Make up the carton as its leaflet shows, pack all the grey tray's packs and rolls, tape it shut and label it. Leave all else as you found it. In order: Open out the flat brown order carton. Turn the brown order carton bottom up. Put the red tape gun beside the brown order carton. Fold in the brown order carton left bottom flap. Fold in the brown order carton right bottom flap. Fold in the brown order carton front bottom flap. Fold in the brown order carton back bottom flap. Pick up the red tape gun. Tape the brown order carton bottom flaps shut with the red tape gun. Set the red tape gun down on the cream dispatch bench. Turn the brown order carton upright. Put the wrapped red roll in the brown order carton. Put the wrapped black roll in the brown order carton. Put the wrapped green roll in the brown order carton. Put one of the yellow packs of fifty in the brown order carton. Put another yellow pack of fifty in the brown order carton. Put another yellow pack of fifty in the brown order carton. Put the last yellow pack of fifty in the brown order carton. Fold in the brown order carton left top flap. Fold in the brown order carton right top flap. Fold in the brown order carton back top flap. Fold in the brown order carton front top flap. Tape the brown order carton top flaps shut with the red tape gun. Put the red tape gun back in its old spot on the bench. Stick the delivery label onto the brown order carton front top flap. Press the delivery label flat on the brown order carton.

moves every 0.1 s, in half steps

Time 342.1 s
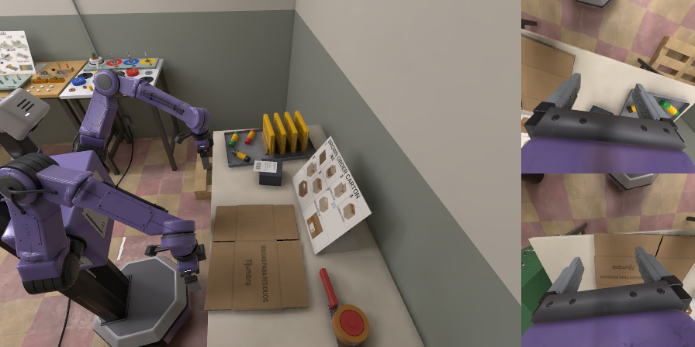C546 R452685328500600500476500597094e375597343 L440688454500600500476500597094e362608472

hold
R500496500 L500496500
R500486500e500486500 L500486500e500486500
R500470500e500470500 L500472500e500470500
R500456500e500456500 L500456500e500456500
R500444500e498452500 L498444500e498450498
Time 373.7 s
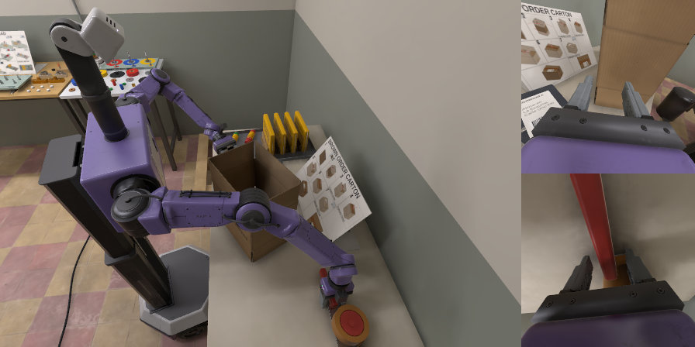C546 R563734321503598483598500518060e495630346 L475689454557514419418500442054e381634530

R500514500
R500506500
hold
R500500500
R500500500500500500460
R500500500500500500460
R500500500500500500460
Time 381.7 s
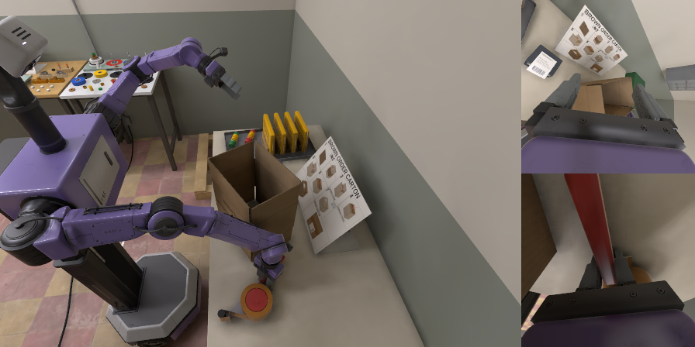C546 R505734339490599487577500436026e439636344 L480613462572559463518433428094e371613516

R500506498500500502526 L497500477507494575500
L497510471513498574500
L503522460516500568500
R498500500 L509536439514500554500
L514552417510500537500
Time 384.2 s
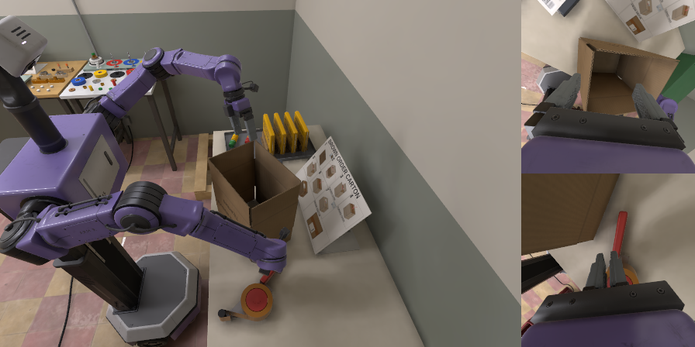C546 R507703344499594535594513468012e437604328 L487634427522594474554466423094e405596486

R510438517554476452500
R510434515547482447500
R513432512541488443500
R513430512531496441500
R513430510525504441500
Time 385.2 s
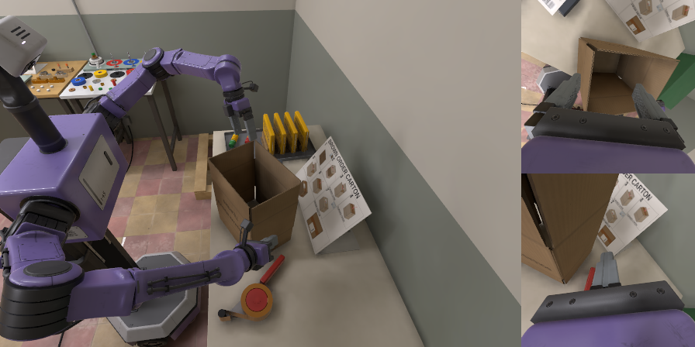C546 R512671349561550561578450463000e417598281 L487634427522594474554466423094e405596486

R507432495479546504500e473496477
R505430495474552517500e485446526
R505428493471556527500e495408576
R503430492471558537500e502402601
R499434494474556545500e508426600
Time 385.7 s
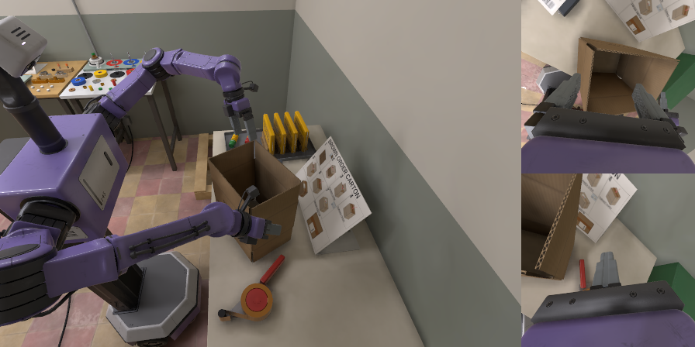C546 R514655347570567522566450444000e414587287 L487634427522594474554466423094e405596486

R496440502487548555500e520462583
R495444511504536563500e534490571
R497452528520526567500e547516558
R499458542532516564500e556534555
R501468555543508562500e562550556
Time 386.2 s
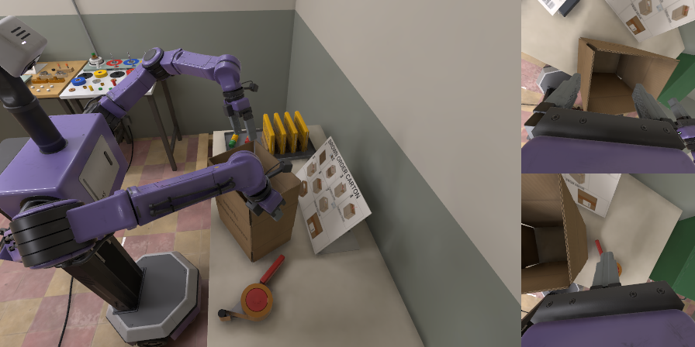C546 R513643351534593511564485425000e422585303 L487633427523594474554466423094e405596486

R507476561549504558500e565564562
R509484561550502552500
R509490556545502546500
R506496537531502530500
hold
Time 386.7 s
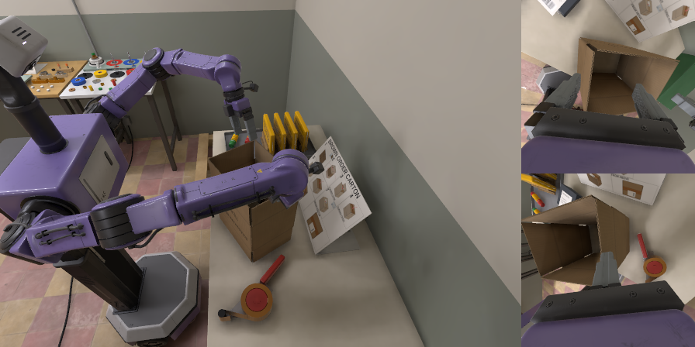C546 R515639364498590544559537428000e435600318 L488634427522594474554466423094e405596486

hold
hold
hold
hold
hold
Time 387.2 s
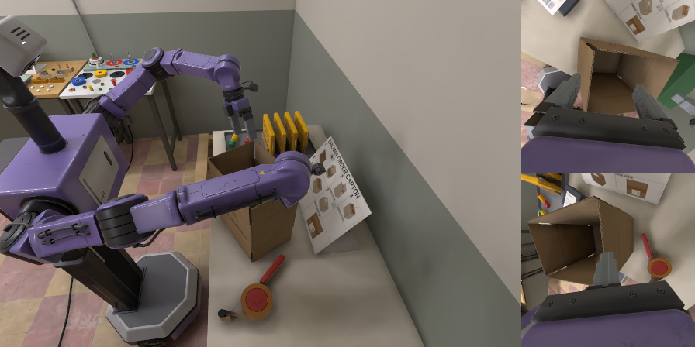C546 R514639364497589545558539428000e436601319 L487634427523594474554466423094e405596486

hold
hold
R502534496 L500534496
R505564493 L503568492500498500500
R502572496 L505574491
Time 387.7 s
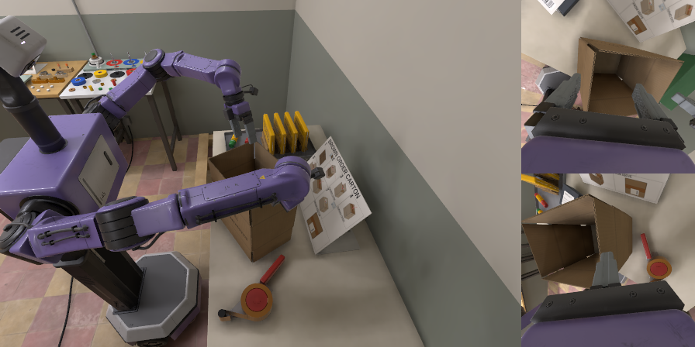C546 R515642364497589545558538428000e436603317 L487637426523594474554466423094e406598487

R497550506 L509550489
R488522519 L514522482
R476504529500500500500 L518506470500500498500
R469498537 L523500460
R469504541 L529504457
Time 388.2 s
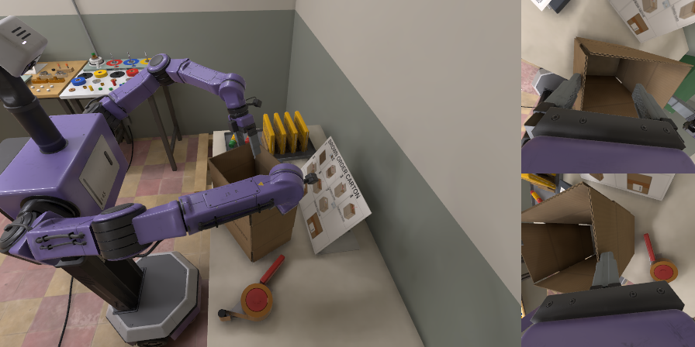C546 R512650368497589545558538428000e435602313 L491646421523594474555466424094e410600483

R469512543 L534512456
R471518543 L534520456
R469528543 L531530457
R469536543 L531538459500500500500
R471546539 L531552461505500505500
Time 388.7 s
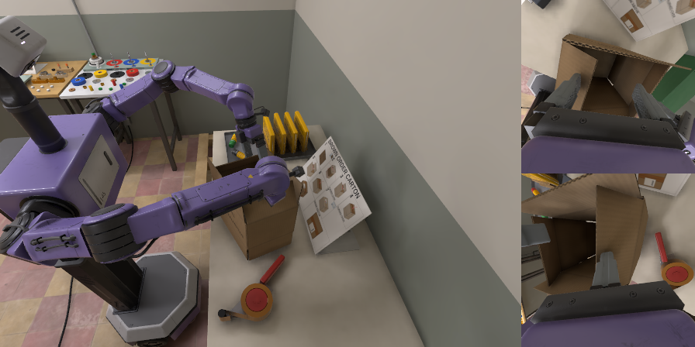C546 R505654378497589545558538428000e434600311 L498650411522594475555467423094e417603473

R478554534 L530564465515500510500
R485556526 L525576473526500517500
R490558519e505512505 L521582480532498522500
R495556511 L514582486534498522500
R499546506 L509574491528498519500
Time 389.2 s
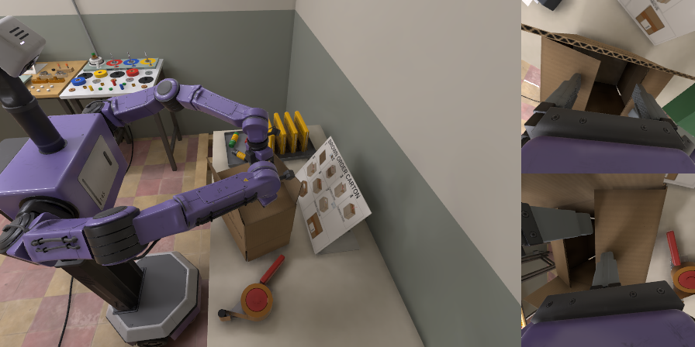C546 R500664383497589545558539428000e435602311 L502664406509599494558490419094e424610449

R498496496 L505552495519500512500
R495440487 L504530498
R490392479
R481382476
R465392476499502492500
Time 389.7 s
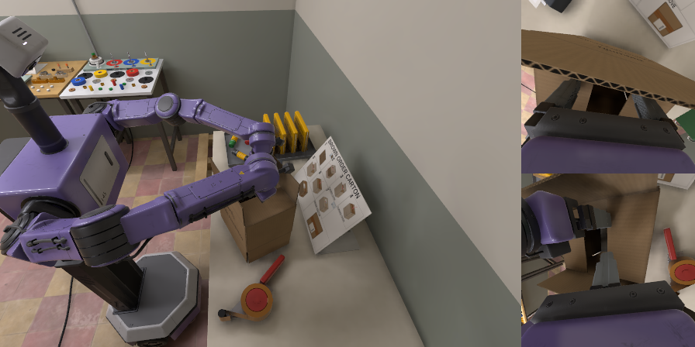C546 R498651380497589545558539428000e431596308 L503670405503600502558500419094e425615439

R448412478498504482500
R428444481497508471500e423436424 L502506502
R415472486496508465500
R404488490499508462500
R406500493499508462500
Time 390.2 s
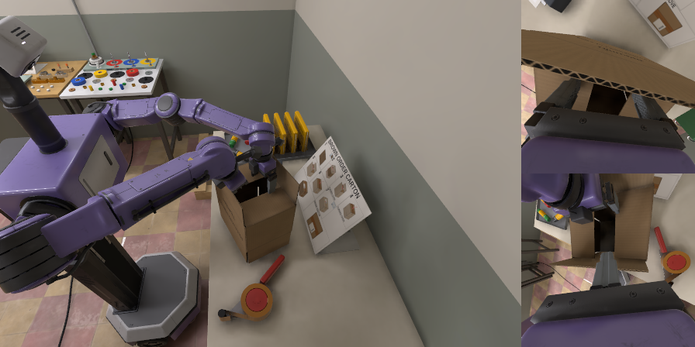C546 R482639376520588543561523424000e414583292 L503670405503600502558500419094e425615439

R424532495498506469500
R450562498498504480500
R485560506
R512534516
R533514524
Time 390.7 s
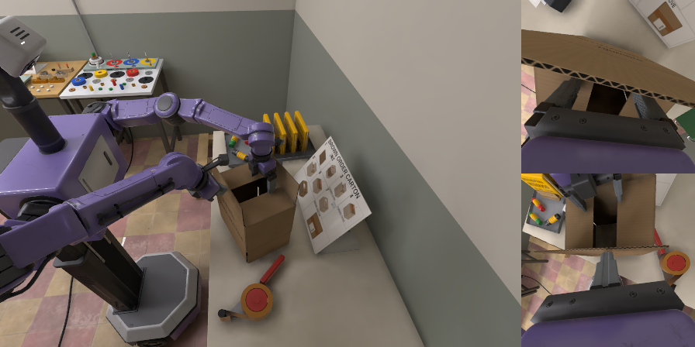C546 R472647376535584542561514422000e406580287 L503670405503600502558500419094e425615439

R543510529498500500500
R546518534
R548528536
R548536538e543510547
R548542538e543514547
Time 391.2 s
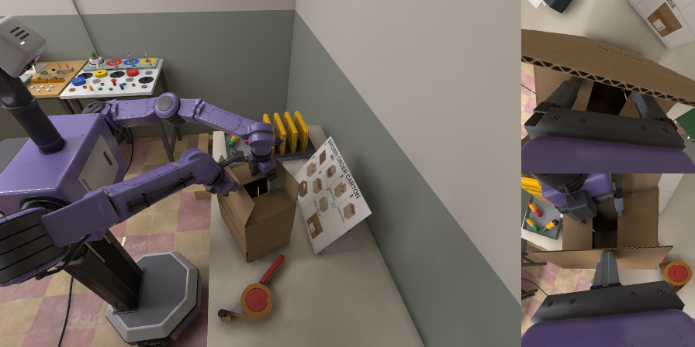C546 R482651383536584541561513422000e415581296 L503670405504600502558500419094e425615439

R544548536e541518545
R539552531
R531550526
R524548521
R516544516
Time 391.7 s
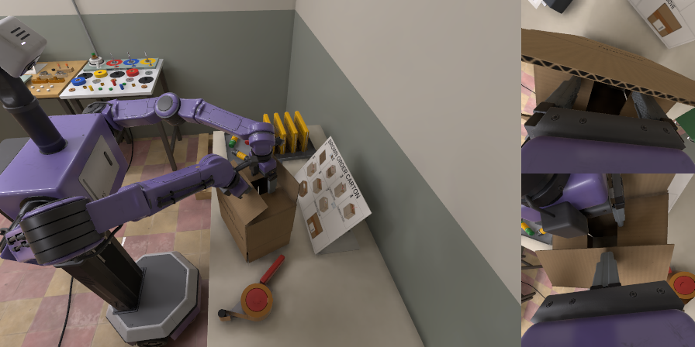C546 R491661389536584541561512422000e423585305 L503670405504600502558500419094e425615439

R510540513
R507532511
R503524506
R502516504
hold
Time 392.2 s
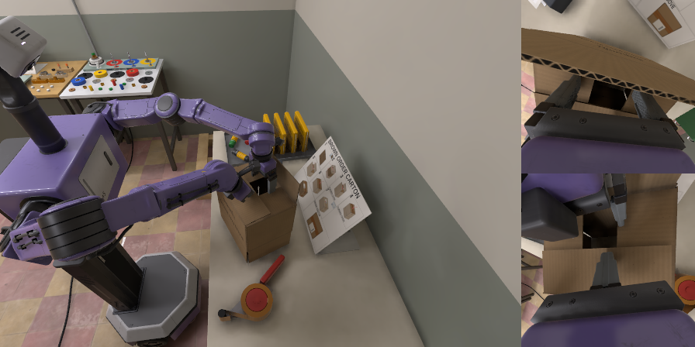C546 R492667390536584541561512422000e425588307 L503670405504600502558500419094e425615439

hold
hold
L495464505492474503500
L491420511483450504500
L488386517477434503500
